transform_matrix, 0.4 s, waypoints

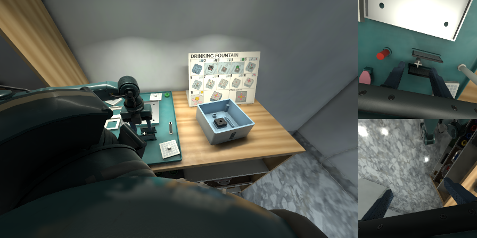R 295 -294 320, 0 0 -100, 0 100 0, 110. L 226 412 67, -1 -1 -100, 78 -62 0, 53. Base. Head 43 46. Camera 88 56 483, 51 48 -71, 69 -73 0
right matrix: -1.000 0.001 0.001 0.295 0.001 1.000 0.001 -0.294 -0.001 0.001 -1.000 0.320; gripper: 0.110
left matrix: 0.620 0.784 -0.006 0.226 0.784 -0.620 -0.006 0.412 -0.009 -0.001 -1.000 0.067; gripper: 0.053
base: 0.000 0.000 0.000
head: 0.757 0.795

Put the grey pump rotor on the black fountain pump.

left matrix: 0.614 0.789 0.000 0.229 0.789 -0.614 0.000 0.412 0.000 0.000 -1.000 0.051; gripper: 0.036
